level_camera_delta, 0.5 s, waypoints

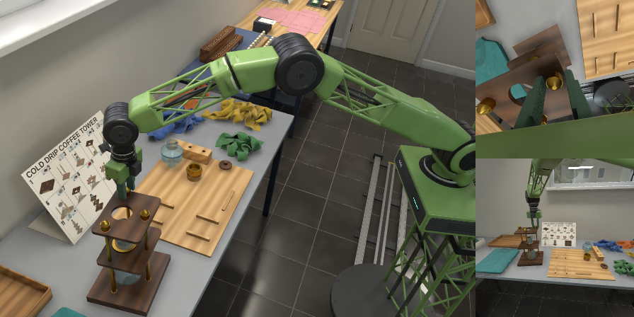R -231 871 880, 0 100 0, 36 0 93, 32. Base. Camera 1189, 7 63 78, 99 -10 0

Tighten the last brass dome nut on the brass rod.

R500500500500500500468
